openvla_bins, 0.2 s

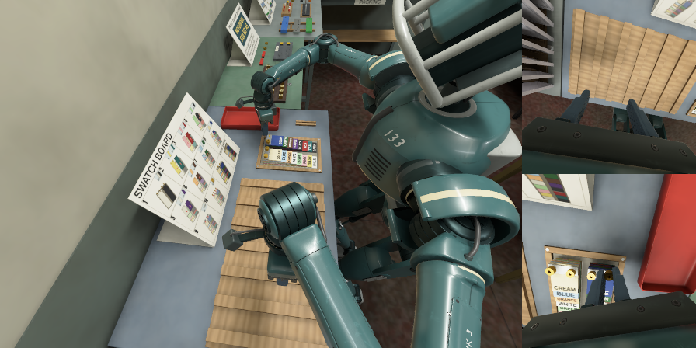R 14 -174 947, 5 61 79, -23 -77 60, 15. L 46 174 474, 6 61 79, 13 -79 60, 66. Base. Camera 1515, -5 -61 -79

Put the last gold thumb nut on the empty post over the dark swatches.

132 128 129 128 128 128 0 128 128 128 128 128 128 153 128 128 128
